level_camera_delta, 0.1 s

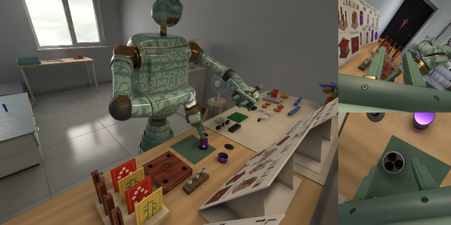R 166 440 664, 42 91 -7, -16 0 -99, 56. L 317 287 685, -64 -12 -76, -67 -41 62, 31. Base. Camera 533, 0 45 89, 100 -1 0

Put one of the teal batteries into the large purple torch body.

R485476484500513501491 L484500487500500500500 B500500500
